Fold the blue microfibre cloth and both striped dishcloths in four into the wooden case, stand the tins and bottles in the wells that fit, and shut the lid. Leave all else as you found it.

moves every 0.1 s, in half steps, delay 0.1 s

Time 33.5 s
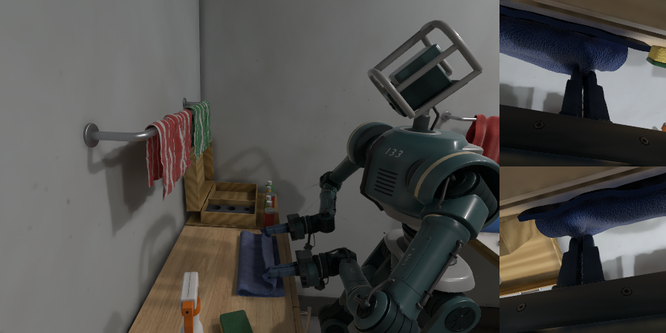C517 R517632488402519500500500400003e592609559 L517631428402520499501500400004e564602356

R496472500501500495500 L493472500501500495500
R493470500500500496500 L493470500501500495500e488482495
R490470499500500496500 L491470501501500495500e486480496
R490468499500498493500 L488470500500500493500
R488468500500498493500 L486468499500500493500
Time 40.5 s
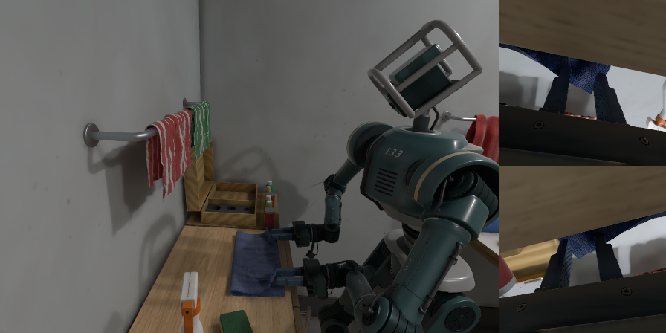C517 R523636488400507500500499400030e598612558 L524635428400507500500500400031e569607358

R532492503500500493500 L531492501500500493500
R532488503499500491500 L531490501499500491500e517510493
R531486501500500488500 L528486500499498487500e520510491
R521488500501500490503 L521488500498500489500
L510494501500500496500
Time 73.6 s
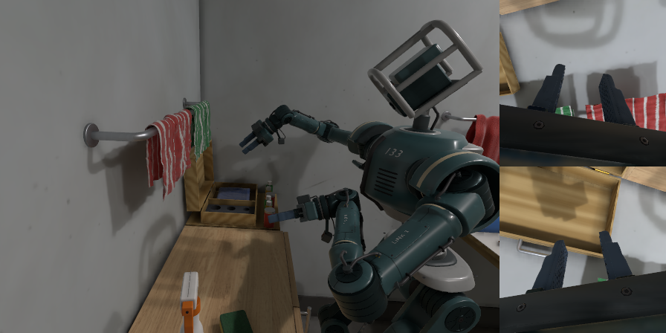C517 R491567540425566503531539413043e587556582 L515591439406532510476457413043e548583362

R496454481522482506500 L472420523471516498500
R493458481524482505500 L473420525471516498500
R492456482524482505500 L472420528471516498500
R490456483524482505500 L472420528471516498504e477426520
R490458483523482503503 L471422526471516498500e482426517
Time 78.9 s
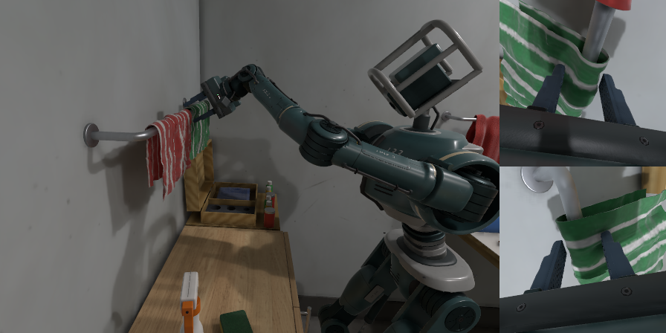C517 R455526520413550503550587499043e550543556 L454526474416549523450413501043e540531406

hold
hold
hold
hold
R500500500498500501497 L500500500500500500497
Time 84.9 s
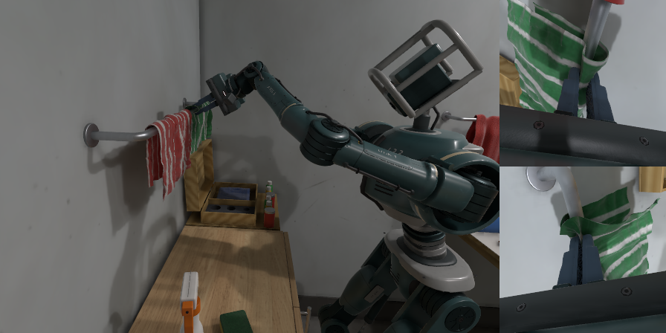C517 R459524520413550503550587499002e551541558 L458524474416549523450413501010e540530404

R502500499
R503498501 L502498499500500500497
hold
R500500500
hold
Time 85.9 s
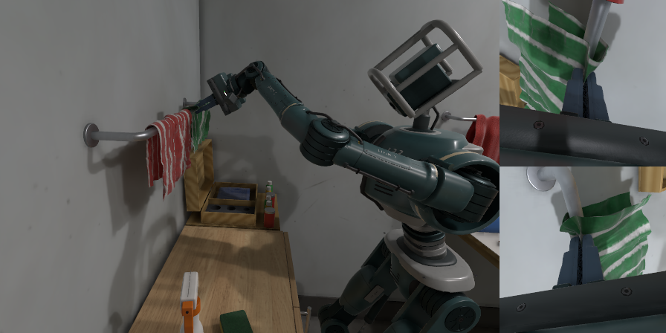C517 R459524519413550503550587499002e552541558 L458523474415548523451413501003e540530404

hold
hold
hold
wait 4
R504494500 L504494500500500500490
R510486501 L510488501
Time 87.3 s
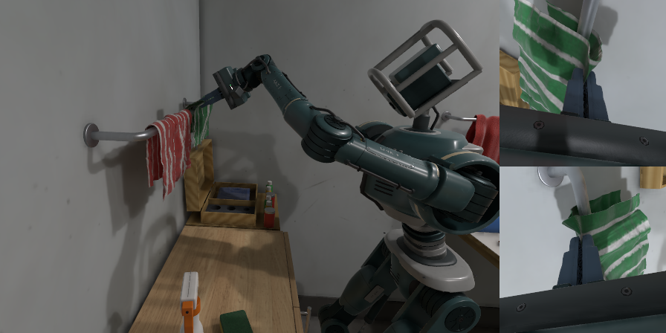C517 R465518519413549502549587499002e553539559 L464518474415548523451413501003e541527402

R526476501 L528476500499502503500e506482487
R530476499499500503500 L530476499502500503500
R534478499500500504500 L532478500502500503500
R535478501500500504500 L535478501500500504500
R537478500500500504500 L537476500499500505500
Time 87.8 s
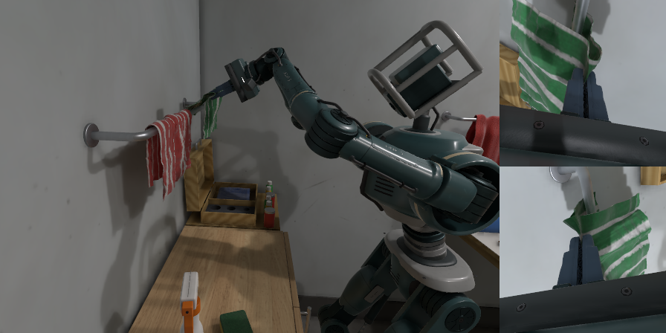C517 R473511519411545502545589499002e556538562 L472512474414545524454411501003e542524399

R538478499500500504500 L538478499499500505500
R538482499500500504500 L538482499500500504500
R538488499500500504500 L538488499500500504500
R538494499500500504500 L537494500500500504500
R536500498500500504500e519500517 L536498498500500504500
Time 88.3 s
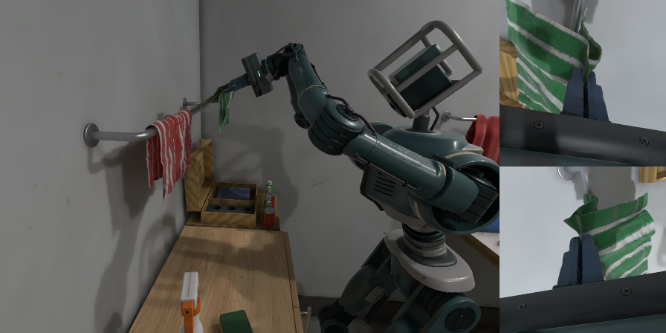C517 R484507519409541502541591499002e560537565 L483508473412540524459409501003e542522395

R535504496499500503500e519500517 L535502496
R532506495499500503500 L532504495501500502500
R530508496 L529508497501500502500
R526512497501500502500 L526510497499500503500
R523512496 L523512496
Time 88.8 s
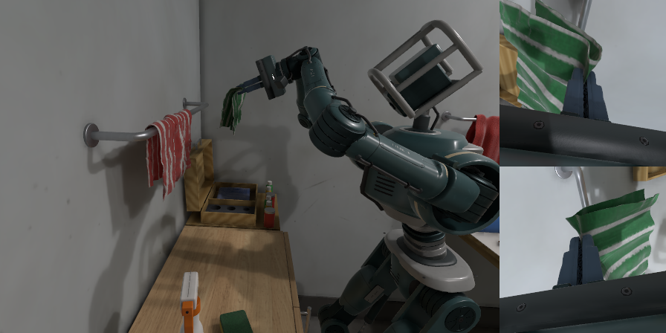C517 R492509518408538502538592499002e564538568 L491509472411538524461408501003e542522392

R521510497 L521510497501500502500
R517508497498500501500 L517510497
R511506498 L511506498
R503502498500500500500
R500500500
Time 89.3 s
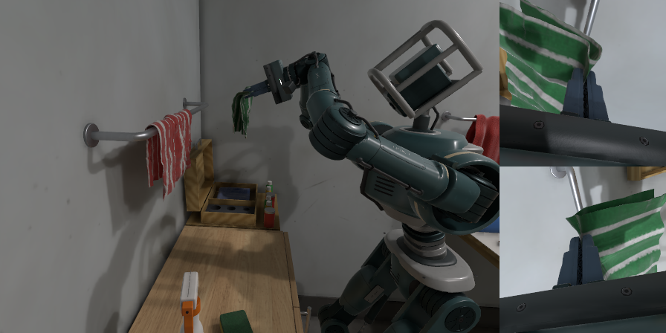C517 R496511517407538502538593499002e565539570 L495511471410537524462408501003e542522390

hold
hold
hold
hold
hold
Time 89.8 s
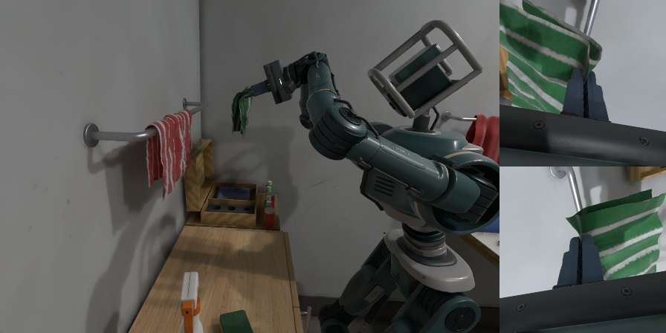C517 R496511517407538502538593499002e565539570 L495511471410537524462408501003e542522390

hold
hold
hold
hold
hold
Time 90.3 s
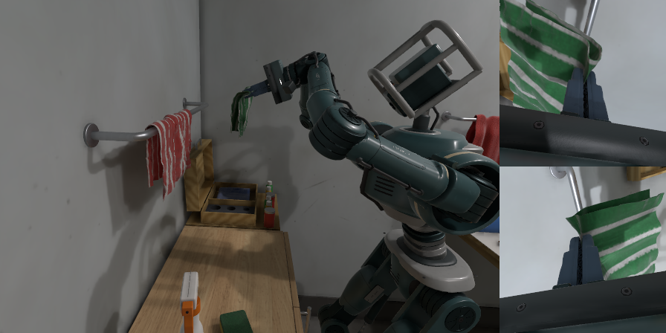C517 R496511517407538502538593499002e565539570 L495511471410537524462408501003e542522390

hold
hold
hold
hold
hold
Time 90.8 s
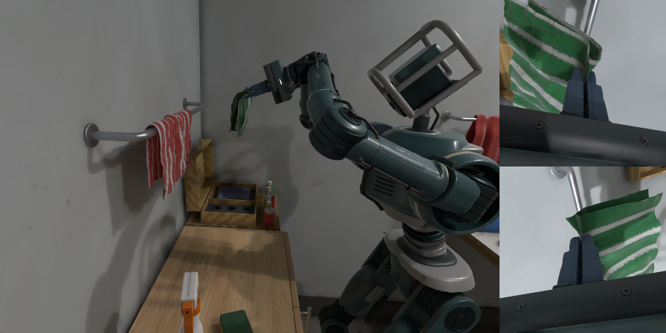C517 R496511517407538502538593499002e565539570 L495511471410537524462408501003e542522390

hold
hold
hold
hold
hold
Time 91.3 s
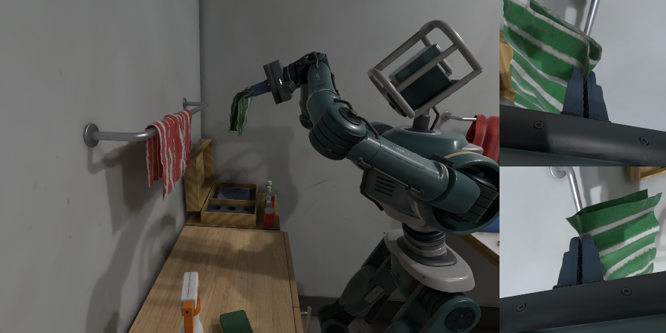C517 R496511517407538502538593499002e565539570 L495511471410537524462408501003e542522390

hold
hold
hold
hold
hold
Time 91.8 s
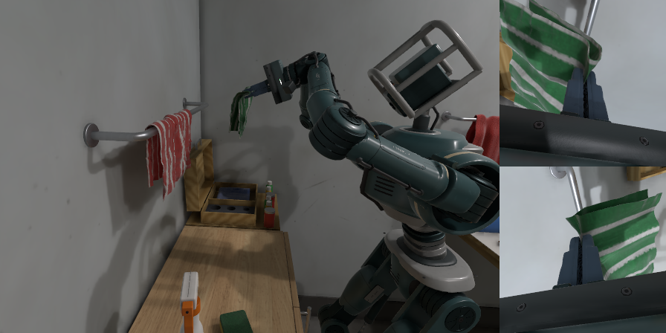C517 R496511517407538502538593499002e565539570 L495511471410537524462408501003e542522390

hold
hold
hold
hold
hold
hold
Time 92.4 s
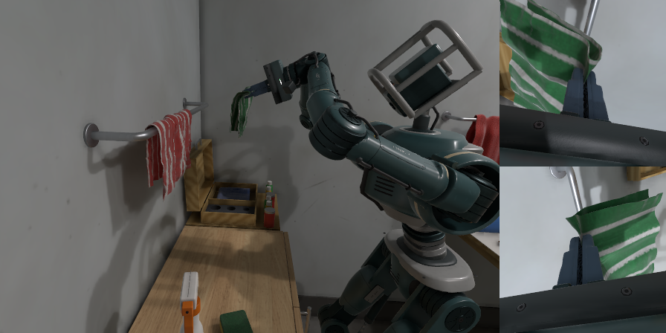C517 R496511517407538502538593499002e565539570 L495511471410537524462408501003e542522390

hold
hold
R500508496 L500508496
R501518490 L500518488
R499524487 L500524484
R500526484 L500524484
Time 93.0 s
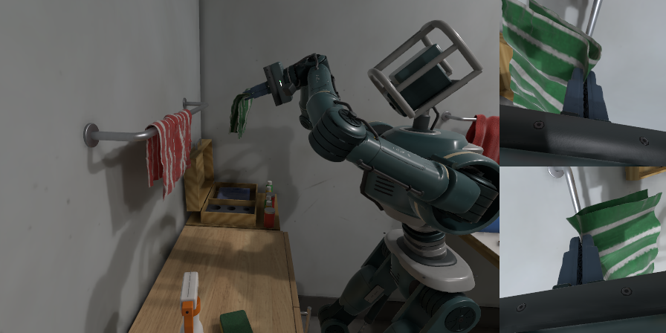C517 R496513516407538502538593499002e565540570 L495514470410537524462408501003e541525387

R500528484 L500528484
R502532483501500497500 L501532481499500498500
R501536481 L501534481e499512475
R502536480 L501536478
R502538480 L501538478499500498500
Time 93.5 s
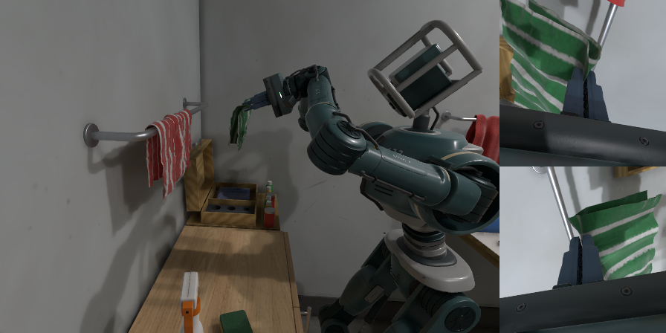C517 R496522511408539502539592499002e564543570 L495522465410538524461408501003e540529381

R501540478499500498500 L500540477
R500544479 L500542477
R501546478501502497500 L500544477501500497500
R501546478 L500546477
R500548477501500497500e494508497 L499548475
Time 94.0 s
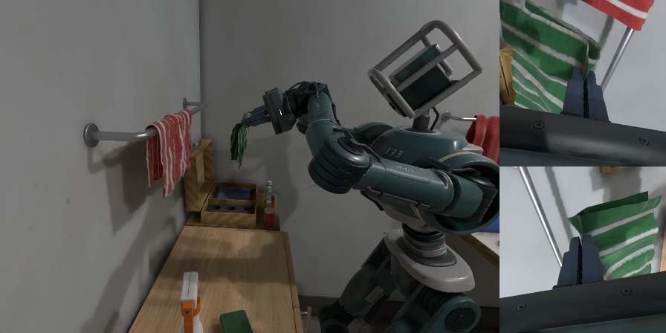C517 R497533505408540503540592499002e561547568 L495533458411539524460409501003e540536373

R499550478 L498550476499498498500
R496550477500500496500 L497550474
R493554476 L494552473500500496500
R490554475 L491554473
R491554477499500498500 L489554474501500497500
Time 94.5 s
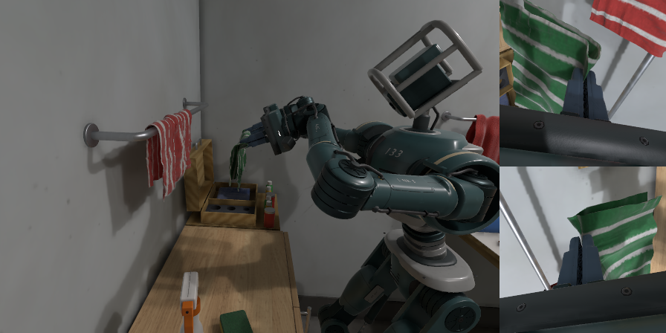C517 R495548499409542503542591499002e558551566 L494547451412542523457410501003e541545365

R490554478500500496500 L488554475499500498500
R485554479500500496500 L486554476498500497500
R485554479 L484554477
R485554481499500498500 L484556477501500497500
R486552483500500496500 L484552480501500497500e512526477
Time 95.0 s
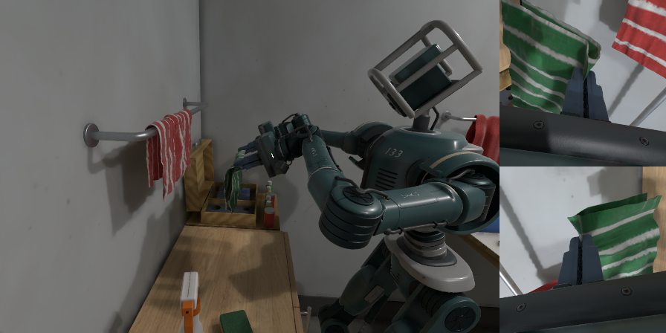C517 R492563493411545503545589499002e554558562 L490562445413544523455411502003e544554358

R485550486 L485550481e511522480
R483550487 L484550484499500498500e510524485
R484548488499500498500 L485548486498500497500e508520486
R486546492501500497500e496516493 L485546486
R484544493501500497500 L483546487501500497500
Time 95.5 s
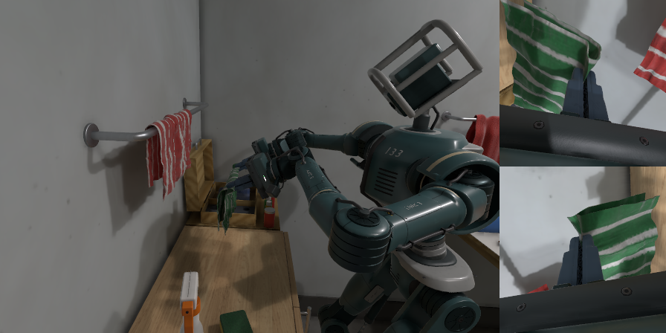C517 R487576489412547503547588499002e552564559 L486576440414546523453412502003e546560354

R484540493499500498500 L482542489
R483540494499500498500 L482542489
R482538497 L482538489499498498500
R484534496501500497500 L483536491
R485532497 L483532491499500498500
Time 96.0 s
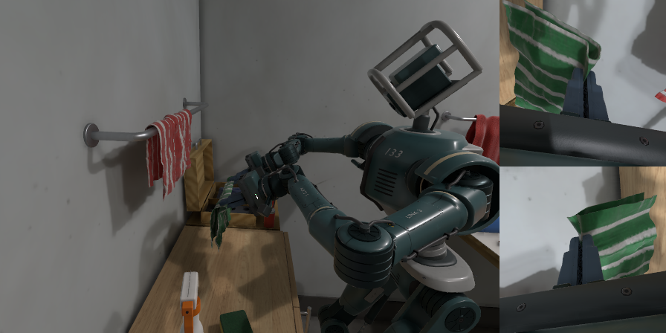C517 R483587487413549502549587499002e551568557 L481587438415548523451413501003e548566353

R485530497 L486530492
R486528499 L486528492
R487524501 L487524494
R489520502499502498500 L488520495
L493510495
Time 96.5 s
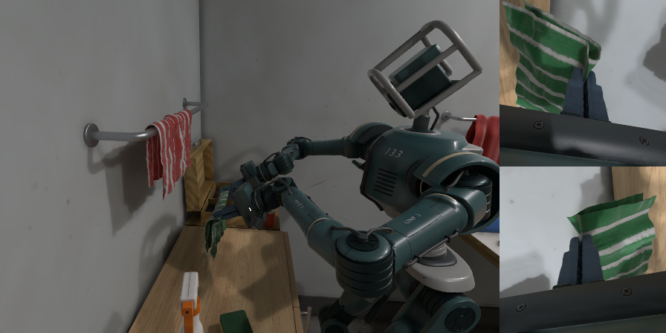C517 R479595486413549502549587499002e551572555 L478595437415548523451413502003e548569353

R498502504 L498502497499498498500
hold
hold
L498498497
hold
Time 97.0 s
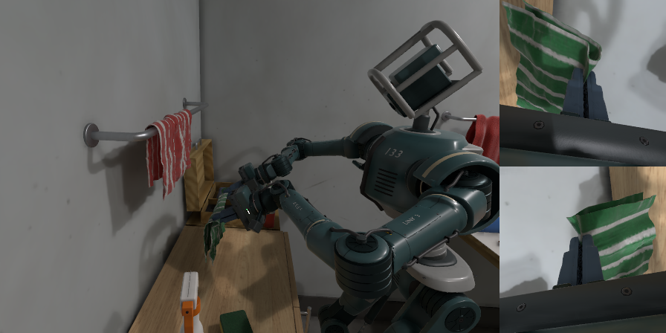C517 R479596486413550502550587498002e551572555 L477596437416549523450413502003e548569353

hold
hold
hold
R502506503 L501504497
R504514502 L503512498
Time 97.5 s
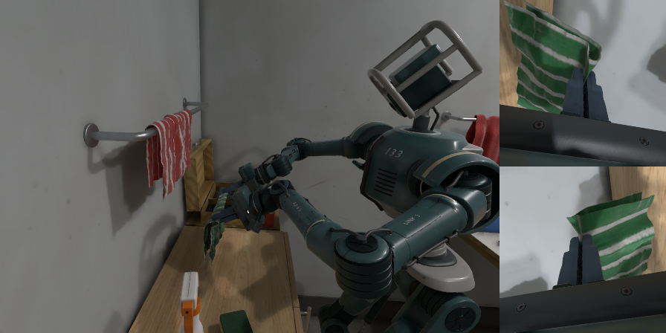C517 R479596486413550502550587498002e551572555 L477596437416549523450413502003e548570353

R506518503 L506518499
R506518503 L508520498
R508520502 L510522497502500499500
R513522502 L511522498
R515524503 L513524499
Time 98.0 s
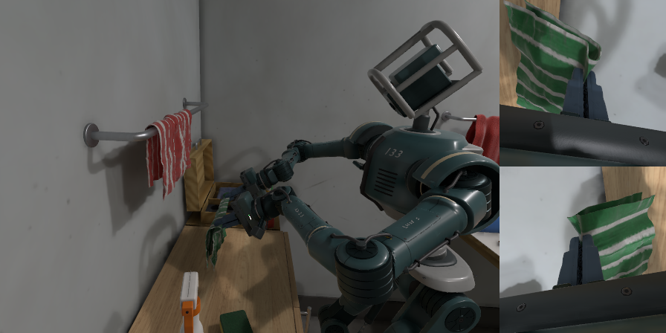C517 R481602485413550502550587498002e552575555 L479602437416549523450414501003e550573352

R515524503e504504502 L516524500
R520524502 L521524500
R522522501 L524522498
R527524503 L527522498
R531522501 L530524499
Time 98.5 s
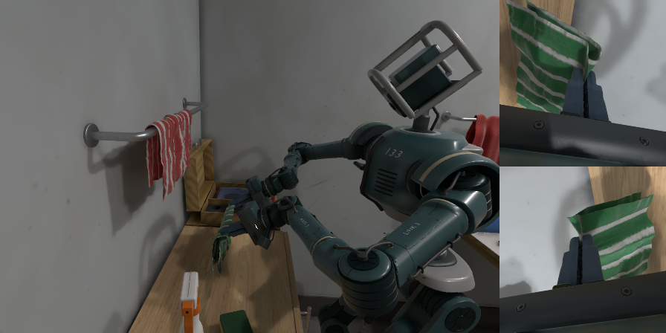C517 R486608485413550502550587498002e554578556 L485608437416549523450414501003e552578351

R532524503 L531524498
R532526503502500499500 L533526497e509510495
R533528502501500497500 L532528500
R533528502500502496500 L531528498501500497500
R533528502 L533528497500500496500
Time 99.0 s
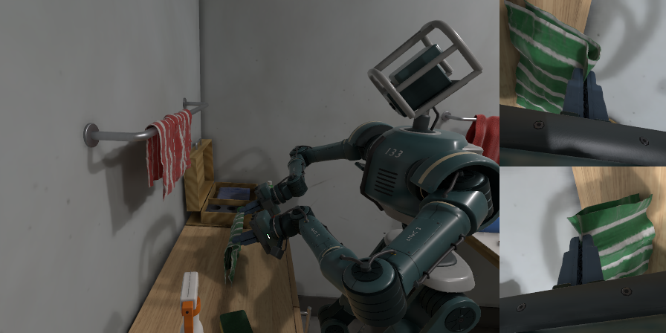C517 R495616485414551502551586499002e557582557 L493616437416549523450414501003e555582350

R532528500500500496500 L533528497500498496500
R531528501501500495500 L532530500500498496500
R532528503 L532530500500500496500
R532528500500500496500 L531528498500500496500
R531530501499502494500 L531528498500500496500
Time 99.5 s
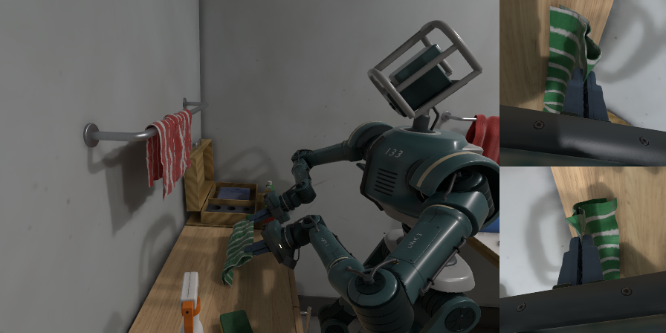C517 R504623485416554502554584499002e559586558 L502623436418553523446416501003e558586349

R529528502501502495500 L530528499499500494500
R529528502501500495500e504508500 L527530498499500494500
R528528500500500493500e504506500 L525528499499500494500
R526526501499500494500e506508499 L525526499499500494500
R523526500500500496500 L525526499500500496500
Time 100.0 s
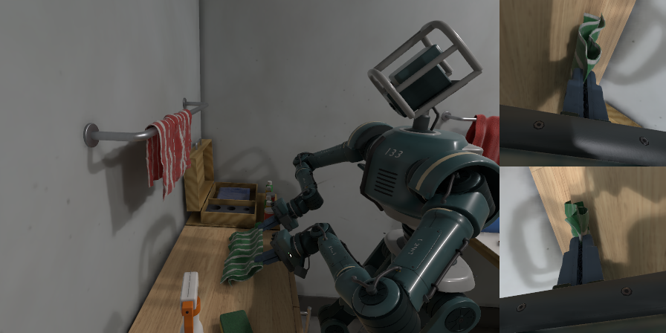C517 R511631485419558502558581499002e561589558 L510631436421557523442419501003e560590349

R523524500501500495500 L525524499501500495500
R522520501500502493500 L522522499501500495500
R522520501 L520520498499500494500
R519520501500500496500 L520518498e503502501
R516516500500500496500 L518516499500500496500
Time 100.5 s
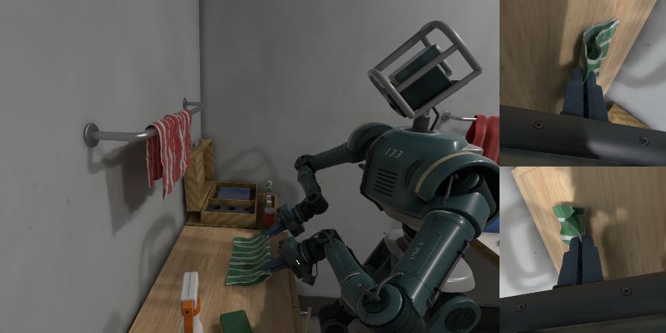C517 R518637485422562503562578498002e563591557 L516637436424561523438422501003e562593349

R514514501500500496500 L515516498500500496500
R513512499 L512514497
R507508500501500497500
L502502499
hold
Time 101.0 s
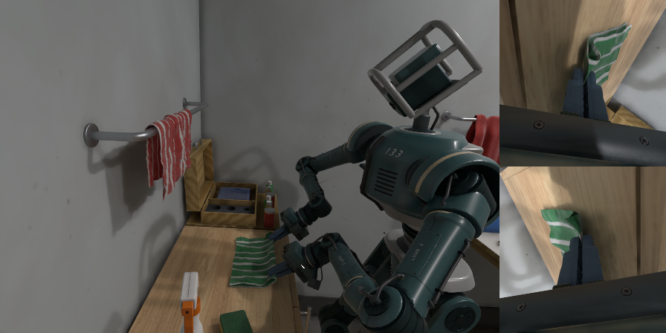C517 R521640485424565502565576498002e564592557 L519640436425562523437423502003e563594349

hold
R499498498501500502506 L502500499499500498510
R501496497501500502512 L504498500500498496512
R504494495 L505494501
R505494497500500500506 L506494503500500500506
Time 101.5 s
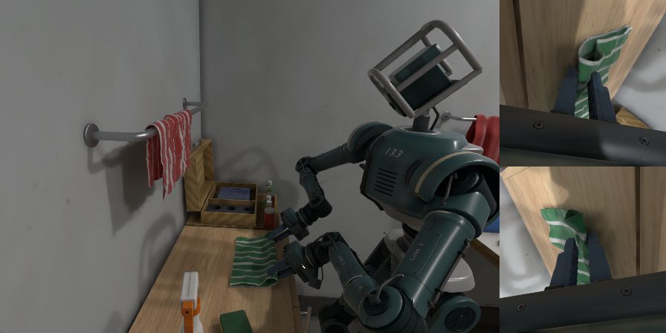C517 R521639484423564503564577499014e564593557 L520640436426564522435424501015e563593349

R507492500 L510492501
R513490502500500500504 L513490502500500500503
R519488501 L516488500
R522488501500500500504 L522486501500500500504
R523484500499500498500 L523484500499500498500
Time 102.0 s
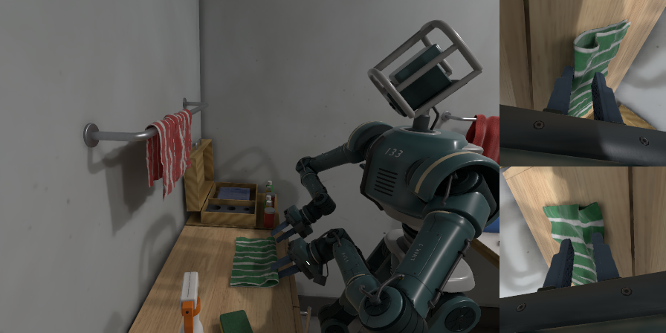C517 R525637484423564503564577498028e564593557 L524637436426563522435424501028e563594349

R523478500500500496504 L524480502500500496504
R523474500500500493500 L522474501500500493500
R519472501500500493500 L519472501500500493500
R512482500500500496500 L512482500500500496500
hold
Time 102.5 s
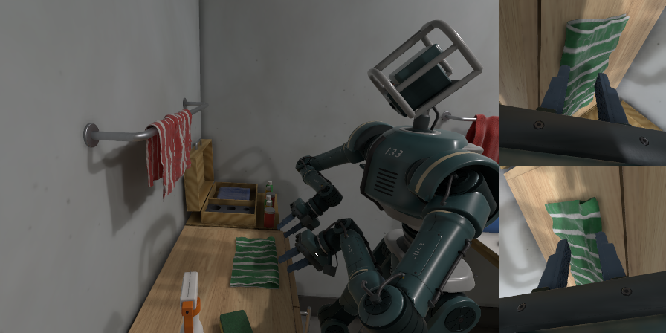C517 R531631484427568502568573498032e564592558 L530631436429567522432427502032e562593349

hold
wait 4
R499500498
hold
hold
hold
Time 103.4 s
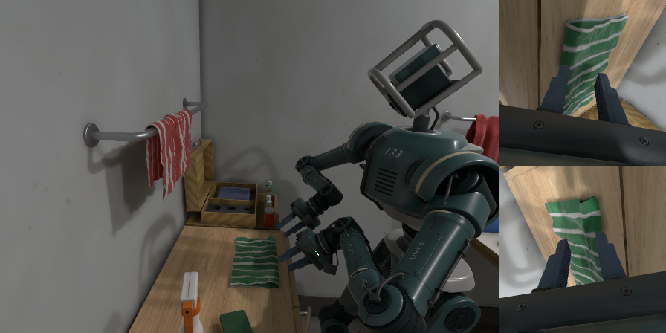C517 R530631484427568502568573498032e564592557 L529631436429567522431427502032e562593349

R499496498496504498500 L489488497
R498492497494508497500 L480476493500500500503e488478495
R497490495491510496500 L473470490498498501500e487474494
R497490495490512494503 L471468489e490476494
R497490495490512494500 L468462489499498503500e491474492
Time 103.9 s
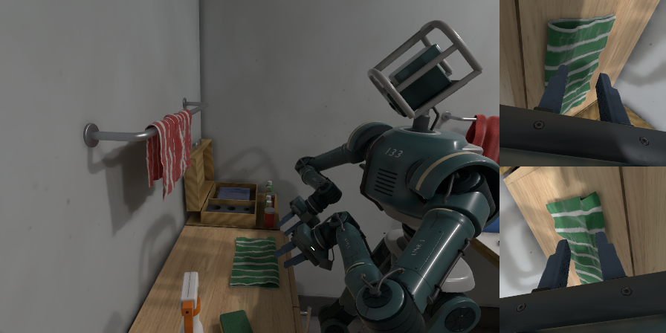C517 R530629483429570503570571489032e563593556 L524625434429567521432427502035e560588348

R494488494490514494503 L467460487498498504500
R493486492487516494500 L464456486
R493488492487516494500e489500488 L461452485499498503503
R492490491486516492500 L461448485498498504500
R491488489484518493503 L461446485497498502500
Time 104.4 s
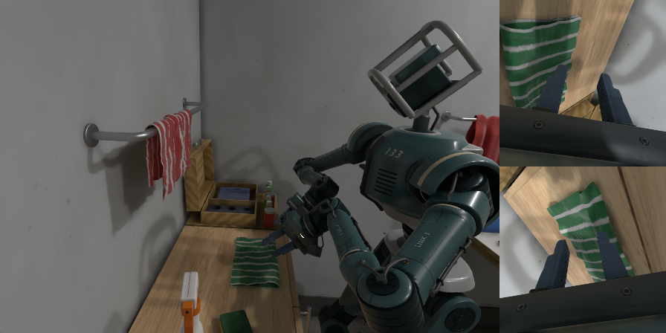C517 R528625481434575504571564470035e560593553 L514612431427565519434425502038e557579345

R491488489484520493500 L462442483498496504500
R491490489483520491500 L464438482498496504503
R490490487482520492500 L464434482
R489492485482522492503 L466432481497498499500
R488494484482522492500 L467428480497496499500e493454495
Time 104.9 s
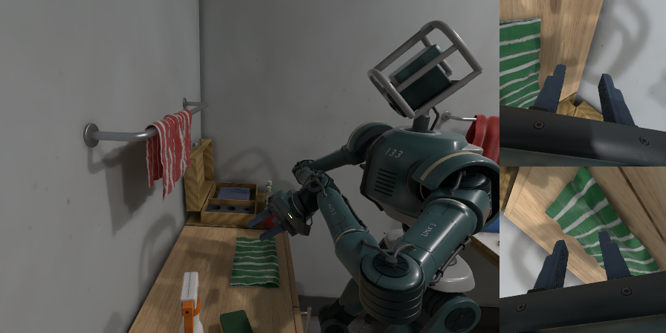C517 R525622478441580504567552447041e559596548 L505595426425564515435424502041e555570343

R487494485481522490500 L469424479497496499503e493448495
R487496485481522490500 L472422479
R484498484482522489500 L472422479499498498500
R483500482485524490500 L472420479497496499500
R483504482489526488503 L474418478497496499503
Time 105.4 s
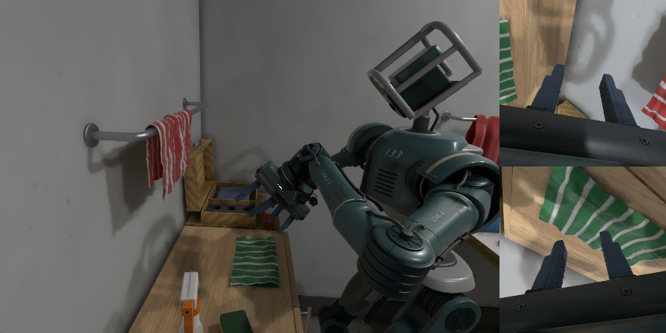C517 R521622473449586502557535426041e557600543 L497574420425565512434425502044e554557343

R480504482488526486500e489506465 L474418478496496498500
R478504478488526486500e482494469 L472420479
R475506477490526487500e475484473 L472424479497498499500
R475508477490526487500e473482477 L471424478497496499500
R476508479490524487500e476482479 L469426479499496498500
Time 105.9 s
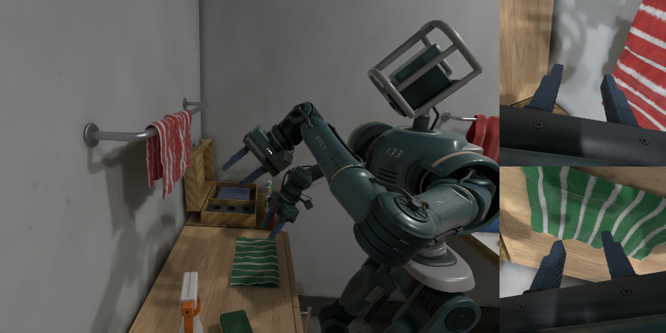C517 R515623467461592504539520410044e552598534 L489552414426567508433426502047e552546345

R478508478489524488503e479482480 L466432481499498498500
R481508479490524490500e479480484 L465434479497498499500
R483510482491522489500e483482487 L466438481496498498503
R486510487491522489500e490492487 L467442482
R489510488490522490500 L467444482499498498500
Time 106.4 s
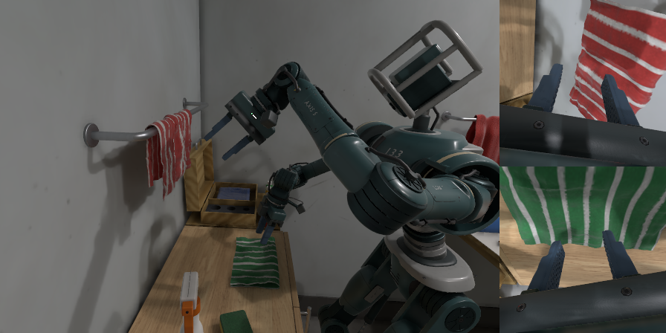C517 R510626463472596503520509402047e547594530 L480534409428569506431428503050e550537351

R493510488490520490500 L466446481499496498500
R498514492492518491500 L468450484499498498500
R498520497496514493500 L469454486497498499500
R500530496497510495500 L471458487497498499500
R500538496497510495500 L472462488
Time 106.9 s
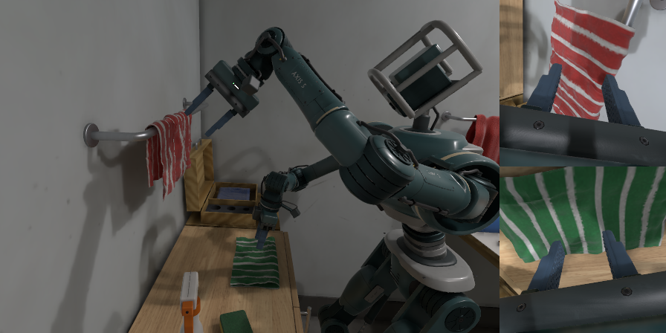C517 R509631460480598500505501400047e548597527 L471521405429570503430429502050e548529358

R501542497498508497500 L474466487
R500540500500508496500 L477468488499498498500
R500534500498506497500 L481472490
R500520500499504498500 L489484497
R500506500 L496496498
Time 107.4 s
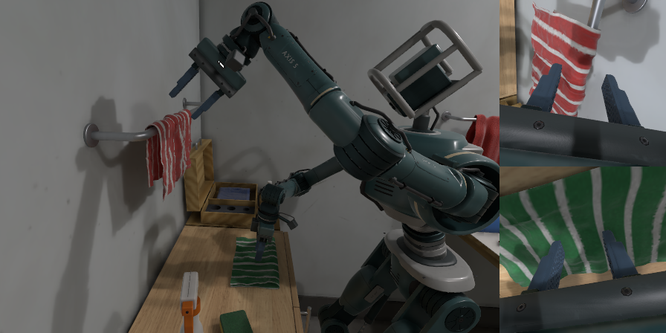C517 R509640460483599500498500400047e551601526 L465513403430571502429430502050e548523365

hold
hold
R500500500
R500508500
R500518500
R500524500
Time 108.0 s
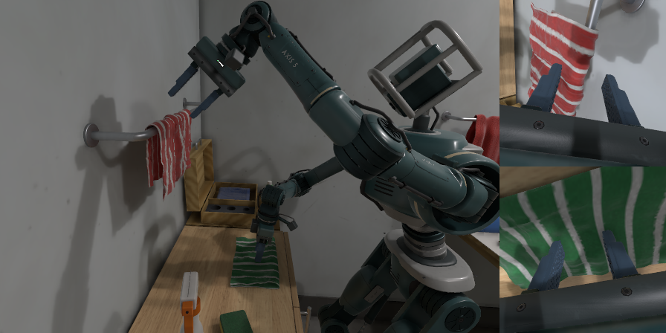C517 R509642460483599501498500400047e551602526 L465513402430571502429430502050e548523365

R500522500
R500516500
R500510500
R500512500
R500510500
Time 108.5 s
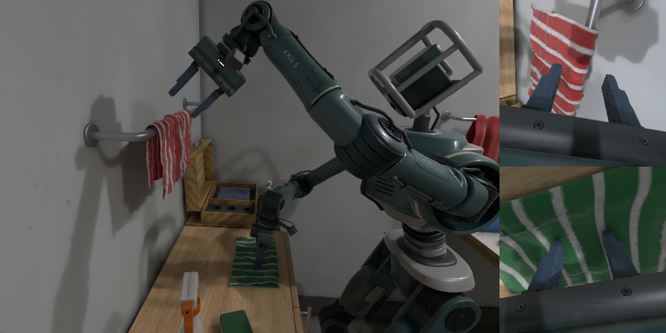C517 R509645460483598501498501400047e552602526 L465513402430571502429430502050e548523365

hold
R500508500
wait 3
R500506500498500501497
hold
R500508500499500498497
hold
